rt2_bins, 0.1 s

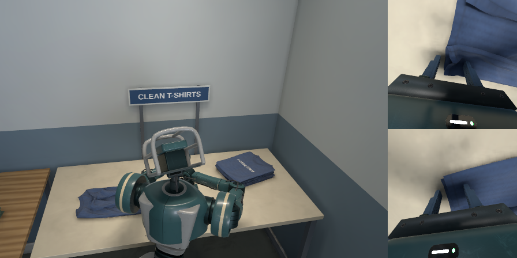R 439 61 821, 0 1 -100, -46 89 1, 53. L 604 141 822, 3 1 -100, -46 89 0, 56. Base. Camera -897 -332 2045, 85 24 -46, 29 -96 3

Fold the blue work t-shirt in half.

0 128 128 128 128 128 128 131 128 128 128 128 128 128 126 128 128 128
